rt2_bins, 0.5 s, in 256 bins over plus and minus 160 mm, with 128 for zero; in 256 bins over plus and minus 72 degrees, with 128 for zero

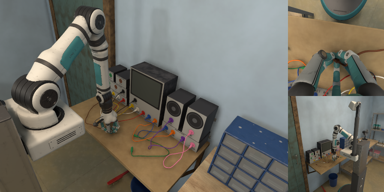R 417 65 26, 6 -13 -99, 73 69 -5, 6, tips 0 -11 145, 9 -4 144, 6 9 144, -5 11 146, -16 -5 143. Base. Camera -96 -623 853, 63 55 -55, 69 -72 7

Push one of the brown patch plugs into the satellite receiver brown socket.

0 137 124 123 128 128 184 242 128 127 129 129 127 129 128 129 129 127 129 129 127 128 128 128 128 128
